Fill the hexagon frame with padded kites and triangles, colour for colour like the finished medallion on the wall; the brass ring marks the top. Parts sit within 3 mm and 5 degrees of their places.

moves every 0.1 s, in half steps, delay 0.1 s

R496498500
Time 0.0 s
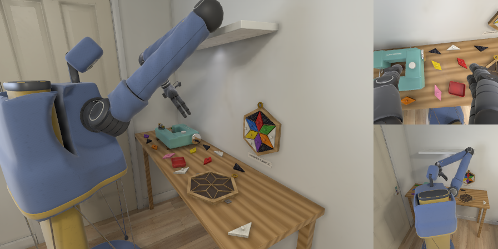C516 R487557546546585524532509406152t500408677i515590678m485590678e518449454

B500503498
B498511493
R496496500 B496522486
B495533480
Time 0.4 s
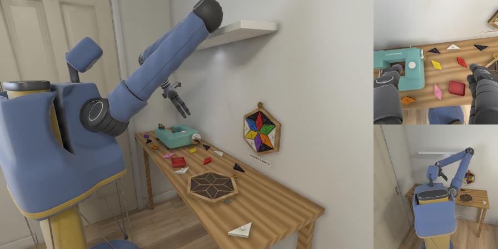C516 R485558545546586523530509405152t500408677i515590678m485590678e514449453

B494543473
B493552468
B492560463
B492565460
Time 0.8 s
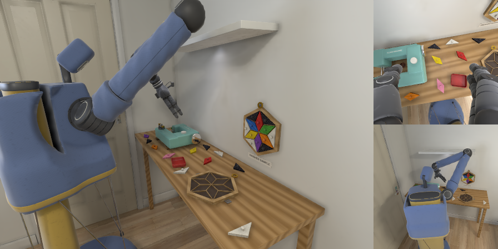C516 R472557545549586518520509402152t500408677i515590678m485590678e494449451

B492568458
B491569457
B491568457
B492566459
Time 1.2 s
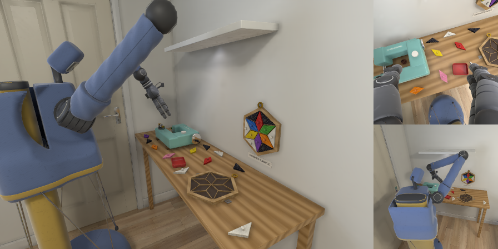C516 R458557546550586512509509401152t500408677i515590678m485590678e468449449

B492561463
B493554467
B494546471
B495536477
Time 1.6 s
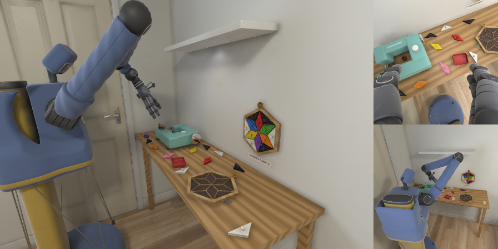C516 R446557548551585507499509400152t500408677i515590678m485590678e446450451

B496525484
B498514492
hold
hold
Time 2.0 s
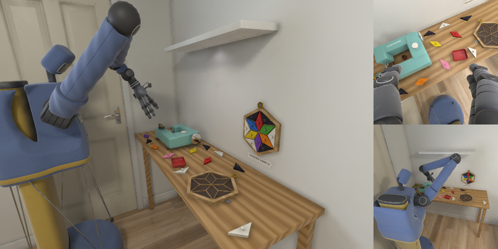C516 R443557549552585506496509400152t500408677i515590678m485590678e440450451

hold
hold
hold
R496494502
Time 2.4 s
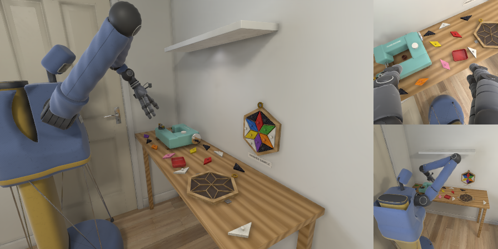C516 R443557549552585506496509400152t500408677i515590678m485590678e439449452

R498486500e504494492
R498470500e504480492
R496456500e504466492
R496446502e503462490
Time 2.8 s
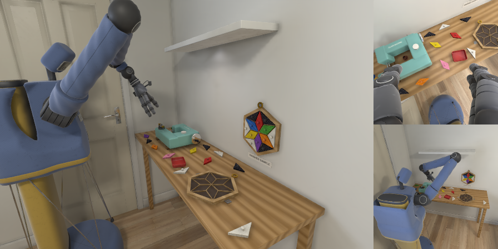C516 R443552549552586506496509400152t500408677i515590678m485590678e439444452

R496442502e501460490
R496450502e503464490
R498460500e504466494
R498460500e506466494
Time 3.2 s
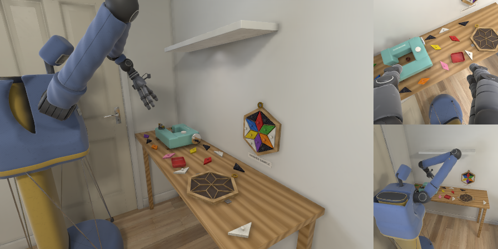C516 R443542549552585506496509400152t500408677i515590678m485590678e439435451

R496456500e504464494
R496454502e504464494
R496454502e504462494
R496454502e504462494
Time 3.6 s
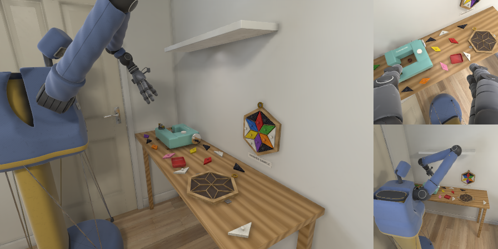C516 R443533549552586506496509400152t500408677i515590678m485590678e439426451

R496456500e504464492
R496460500e506466494
R498468500e510468499
R498482502e508482498
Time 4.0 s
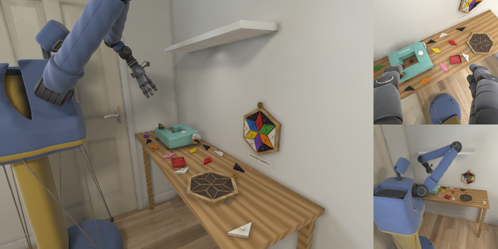C516 R443525549552586506496509400152t500408677i515590678m485590678e439417452

hold
hold
hold
hold
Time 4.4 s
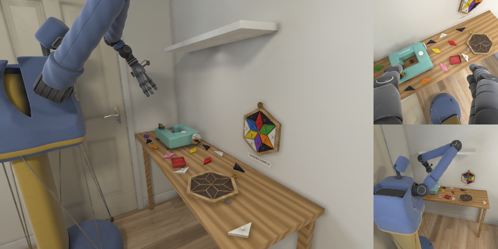C516 R443524549551586506496509400152t500408677i515590678m485590678e439416452

hold
R496496502
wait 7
R498502500502502500500t500501500i500499500m500499500e501504490
R504508498502506502500t500510500i500490500m500490500e497500486
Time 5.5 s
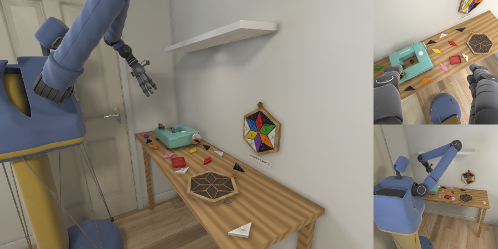C516 R443524549552586506496509400152t500408677i515590678m485590678e439416452

R512522495506512506500t500512500i500488500m500488500e495502480
R521536491509518511500t500511499i500489499m500489499e502510472
R533556486513528515500t500508499i500490499m500490499e526538463
R545572480517536519500t500507500i500489500m500489500e546568456
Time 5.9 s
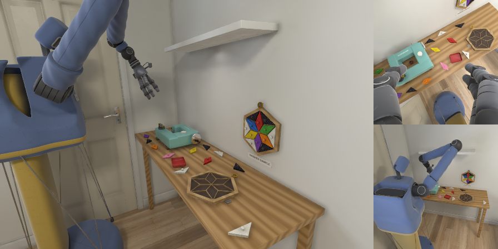C516 R447531548547588505485513402132t500421677i515576678m485576678e440418448

R555584477521542519500t500506500i500488500m500488500e555588447
R557586475523544517500t500506500i500488500m500488500e551596443
R555588475523548513500t500507500i500488500m500488500e547596440
R555586475526548507500t500508500i500488500m500488500e539594442
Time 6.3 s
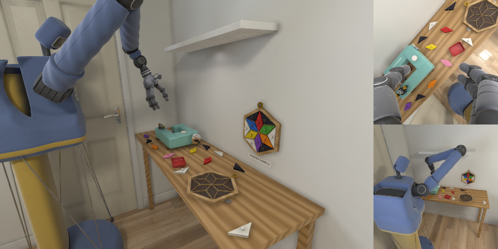C516 R460551542535593506450524417106t500431677i515560678m485560678e450436438

R557584475526550501500t500509500i500488500m500488500e533590442
R560582473526550499500t500509500i500488497m500488497e525588443
R560582473526552497500t500509500i500488491m500488491e523586445
R560578473526552497500t500509500i500487485m500487485e519584449
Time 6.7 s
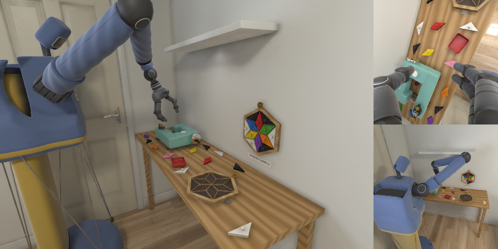C516 R474570536537593510424536446079t500442677i515544674m485544674e456453429

R564576473526552499500t500509500i500488486m500488486e513578453
R564574473524554501500t500511494i500489491m500489491e510574456
R566572471524554501500t500512489i500490496m500490496e508570462
R566570473524554503500t500512486i500490499m500490499e506566464
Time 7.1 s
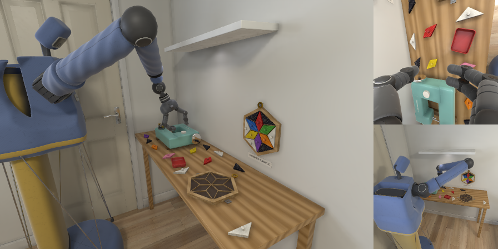C516 R486584531539591511411540481054t500453674i515531661m485531661e459467421

R568566472524556505500t500513488i500490500m500490500e504562468
R568564472524556505500t500510492i500495500m500495500e503558474
R568560472524556503500t500507497i500496500m500496500
R570556474522558505500t500505499
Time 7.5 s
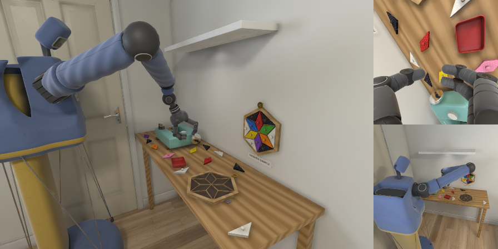C516 R501599525539591511410536524029t500469659i515521660m485521660e460478417

R570550474517558515500t500505500i500498500m500498500
R569542476513554527500t500508500
R561534477506550534500e519540521
R553528481502544540500t500505500e526538539
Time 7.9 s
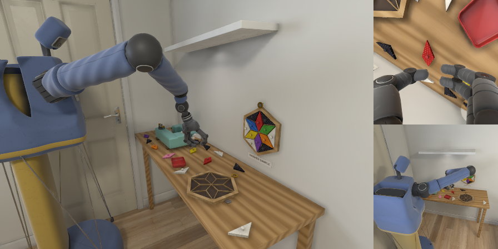C516 R515610519529595506424519562020t500476659i515519660m485519660e463486419

R545524484498536540500t500500499i500498499m500498499
R537520488496530534500t500502500i500499500m500499500
R526520493497522522500t500501500i500501500m500501500
R516520495497516512500i500501500m500501500
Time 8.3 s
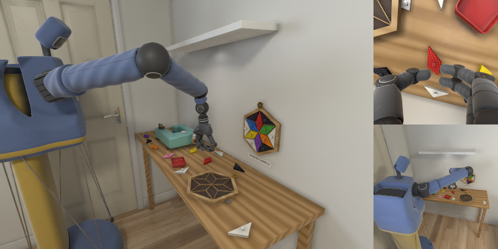C516 R524617515503600501440501580016t500479659i515518660m485518660e468490429

R506512496
hold
hold
hold
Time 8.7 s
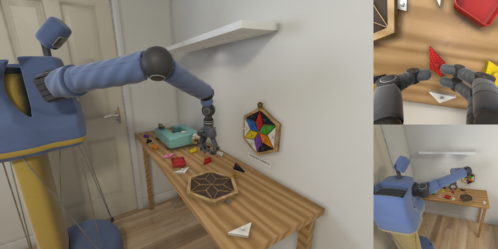C516 R526619515500600500444500583016t500479659i515519660m485519660e469491431

hold
hold
R496496500
R494494500
hold
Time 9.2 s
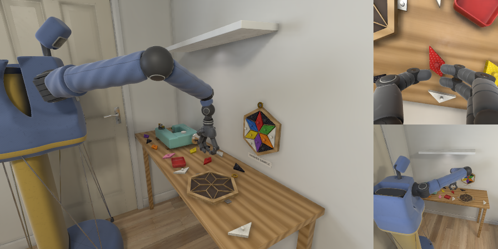C516 R525619515500600500443500582016t500479659i515519660m485519660e469491431

R496494502
hold
hold
R498510502
R500522502
